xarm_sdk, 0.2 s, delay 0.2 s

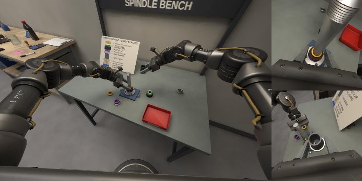R 712 -27 207, 17 74 -65, 97 -23 -1, 50. L 662 79 89, 6 -76 -64, -100 -8 0, 54. Camera 130 2 624, 67 3 -74, 4 -100 0
right.set_servo_cartesian([711.6, -26.8, 207.2, -179.5, -49.6, 76.6])
right.set_gripper_position(385)
left.set_servo_cartesian([662.2, 78.5, 89.3, 179.7, -49.9, -84.9])
left.set_gripper_position(417)

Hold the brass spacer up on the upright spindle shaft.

right.set_servo_cartesian([739.5, -83.6, 122.2, -179.8, -49.7, 71.9])
right.set_gripper_position(307)
left.set_servo_cartesian([661.9, 75.9, 87.5, 180.3, -49.9, -85.4])
left.set_gripper_position(168)
